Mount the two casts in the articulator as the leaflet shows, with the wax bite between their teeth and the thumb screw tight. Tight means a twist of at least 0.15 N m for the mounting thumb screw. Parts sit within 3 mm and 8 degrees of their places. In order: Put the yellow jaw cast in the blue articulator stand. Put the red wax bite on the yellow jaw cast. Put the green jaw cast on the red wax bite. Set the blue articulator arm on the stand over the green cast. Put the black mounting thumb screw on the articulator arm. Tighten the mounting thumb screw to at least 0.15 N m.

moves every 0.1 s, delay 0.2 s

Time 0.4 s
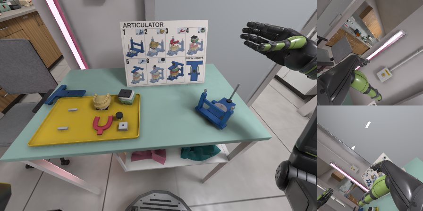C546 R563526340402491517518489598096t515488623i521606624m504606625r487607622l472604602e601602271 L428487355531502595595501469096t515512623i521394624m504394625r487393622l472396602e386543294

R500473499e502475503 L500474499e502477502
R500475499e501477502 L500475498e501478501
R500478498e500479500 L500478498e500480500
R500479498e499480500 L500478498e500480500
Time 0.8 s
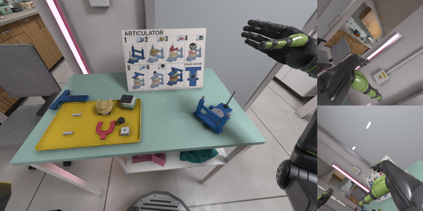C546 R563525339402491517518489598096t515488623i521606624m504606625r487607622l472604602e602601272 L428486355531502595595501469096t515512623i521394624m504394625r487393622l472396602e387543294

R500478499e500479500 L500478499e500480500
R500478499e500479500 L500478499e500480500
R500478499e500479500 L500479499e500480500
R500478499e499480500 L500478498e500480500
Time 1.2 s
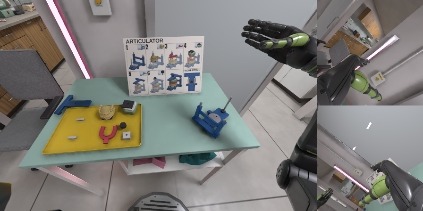C546 R563525339402491517518489598096t515488623i521606624m504606625r487607622l472604602e602601272 L428485355531502595595501469096t515512623i521394624m504394625r487393622l472396602e387543294

R499479499e499480500 L500479498e499480499
R500479498e500480500 L500479498e500480500
R500480498e500481499 L499480499e500481500
R500478498e500480500 L500478499e500480500
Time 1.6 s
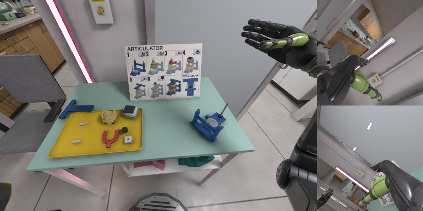C546 R563525339402491517518489598096t515488623i521606624m504606625r487607622l472604602e602601272 L428486355531502595595501469096t515512623i521394624m504394625r487393622l472396602e387543294

R500479499e499480500 L500479498e500480500
R500481499e498481499 L500481498e499481499
R500486499e497485497 L500486499e497484497
Re498492498 L500493499
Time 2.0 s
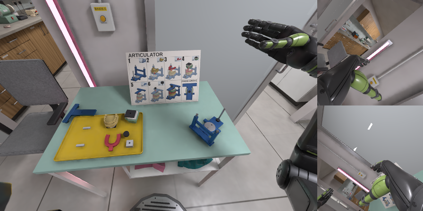C546 R563525339402491517518489598096t515488623i521606624m504606625r487607622l472604602e602601271 L428486354531502595595501469096t515512623i521394624m504394625r487393622l472396602e387543294

R500497498
hold
L500497498
hold
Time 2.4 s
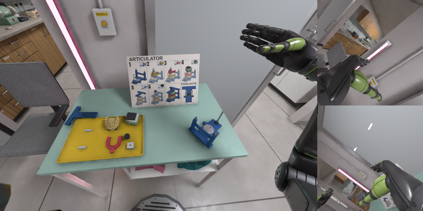C546 R563527339402491517518489598096t515488623i521606624m504606625r487607622l472604602e601602270 L428488354530502595595501470096t515512623i521394624m504394625r487393622l472396602e386543293

hold
B500497501
B500490503
B501480506
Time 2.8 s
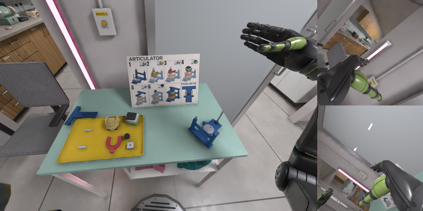C546 R563526339402491517518489598096t515488623i521606624m504606625r487607622l472604602e601602270 L428487354530502595595501469096t515512623i521394624m504394625r487393622l472396602e386543293

B501470508
B502462510
R505500499 B502454513
B503447515
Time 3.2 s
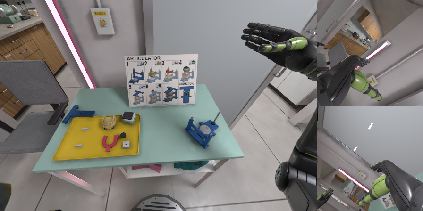C546 R564526339402491517518489598096t515488623i521606624m504606625r487607622l472604602e601602270 L429488354531502595595501469096t515512623i521394624m504394625r487393622l472396602e386542294

B503443516
B503441516
B502439517
B503439517
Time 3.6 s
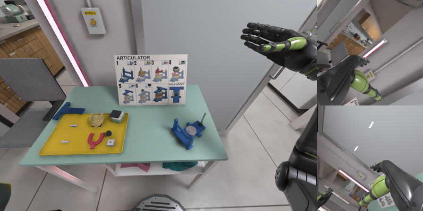C546 R563527339402491517518489598096t515488623i521606624m504606625r487607622l472604602e598602270 L428487354531502595595501469096t515512623i521394624m504394625r487393622l472396602e383543294

B503442517
B503446515
B502450514
B502457512
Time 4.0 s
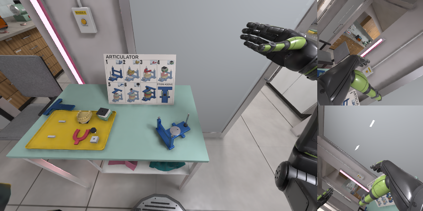C546 R563527339402490517518489598096t515488623i521606624m504606625r487607622l472604602e598601270 L428487354530502595595501469096t515512623i521394624m504394625r487393622l472396602e382543294

B501466510
B501475507
B500485504
hold
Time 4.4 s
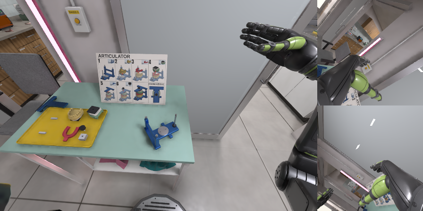C546 R563527339402490517518489598096t515488623i521606624m504606625r487607622l472604602e598601270 L428487354530502595595501470096t515512623i521394624m504394625r487393622l472396602e383543293

hold
hold
hold
hold
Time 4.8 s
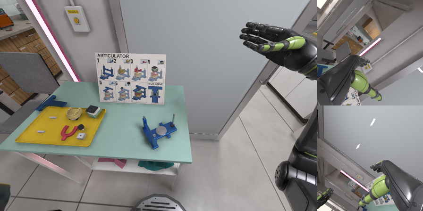C546 R563526339402491517518488598096t515488623i521606624m504606625r487607622l472604602e601601271 L427488354530502595595501470096t515512623i521394624m504394625r487393622l472396602e385543293

hold
hold
hold
hold
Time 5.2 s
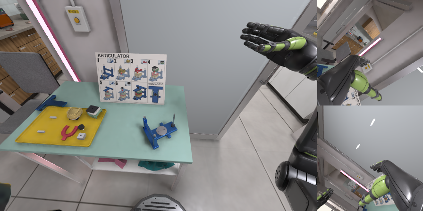C546 R563527339402491517518489598096t515488623i521606624m504606625r487607622l472604602e601601271 L428487354531502595595501469096t515512623i521394624m504394625r487393622l472396602e386543293

hold
L500503502498500501500
L501510510494500502500
L502521520489500504500e502500502
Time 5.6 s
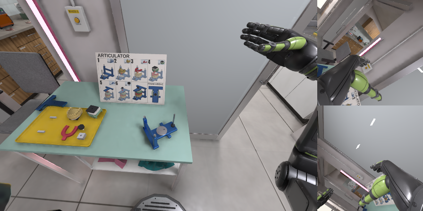C546 R563526339402491517518489598096t515488623i521606624m504606625r487607622l472604602e601601271 L428488354531502595595501469096t515512623i521394624m504394625r487393622l472396602e386543293

L501534529484499506500e502500502
L498546536479499507500e504501504
L496559540473499508500e503502504
L493570539470499509500e504500504
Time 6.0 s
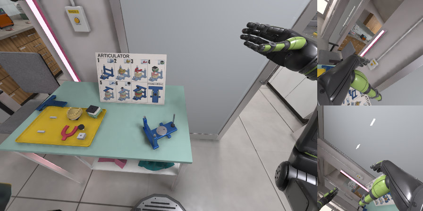C546 R563526339402491517518489598096t515488623i521606624m504606625r487607622l472604602e601601271 L429500365529523593595502470096t515512623i521394624m504394625r487393622l472396602e386543294

L488579534468499510500e505501505
L482587528465499510500e505502505
L474592521464498510500e506504507
L467591511464496509500e505503505
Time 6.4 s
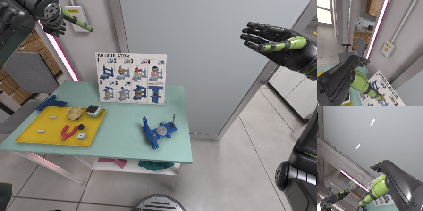C546 R563526339402491517518489598096t515488623i521606624m504606625r487607622l472604602e601601270 L425534381521565573595502470096t515512623i521394624m504394625r487393622l472396602e388543295

L462587500465495508500e506501506
L457579491468495507500e505503505
L455569484471494505500e505502505
L454558479474493505500e505503505
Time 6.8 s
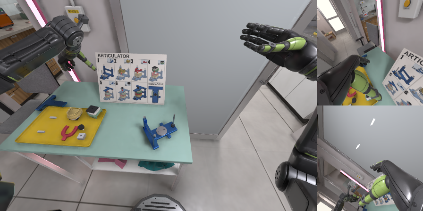C546 R563527339402491517518489598096t515488623i521606624m504606625r487607622l472604602e601602270 L409575383507595530597500475096t515512623i521394624m504394625r487393622l472396602e390545297

L456546477477493505500e505504504
L459537476481494504500e504503505
L464528478485494503500e503502502
L471518481489495502500e503501504
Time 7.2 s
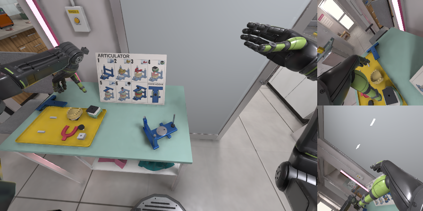C546 R563527339402491517518489598096t515488623i521606624m504606625r487607622l472604602e601602270 L389599374499600493599500485096t515512623i521394624m504394625r487393622l472396602e392547299

L479510486492496502500e504501504
L487505491495498502500e503501502
L495502495498499501500e502502502
Le502499502
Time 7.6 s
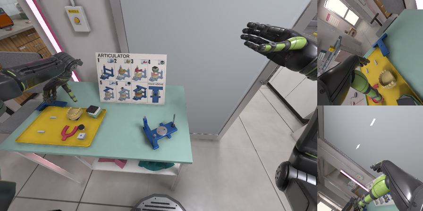C546 R563526339402491517518488598096t515488623i521606624m504606625r487607622l472604602e601601270 L378607367497597477600501492096t515512623i521394624m504394625r487393622l472396602e392547299

hold
L501498499500500500500
Lt500499500i500501500m500501500r500501500l500501500
L500500499t500496501i500505501m500505500r500505500l500503502
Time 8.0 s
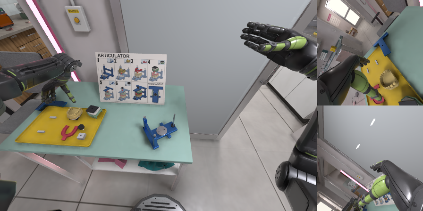C546 R563526339402491517518489598096t515488623i521606624m504606625r487607622l472604602e601601270 L377607366497597476600501492096t515512623i521394624m504394625r487393622l472396602e392546299

L500503499t500495501i500505501r500505500
L500508498t500495501m500501500r500504500l500503502
L500513498t500498500m500502500
L500516498
